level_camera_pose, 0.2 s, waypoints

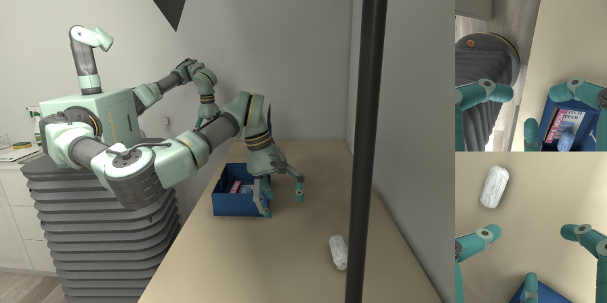R 97 349 620, 26 97 -5, -94 26 20, 81, tips 0 -49 146, 42 24 147, -42 24 146. L -96 324 1155, 0 100 0, 87 0 50, 46, tips 0 31 132, 27 -16 132, -27 -16 132. Base. Camera 1273, -3 32 95, 100 9 0
R524587405526597495406526520081t500500500i500500500m500500500 L476581539500600500587500550046t500500500i500500500m500500500 B500500500

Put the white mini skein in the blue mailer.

R541589400532595493408533521082 Li500499500m500499500
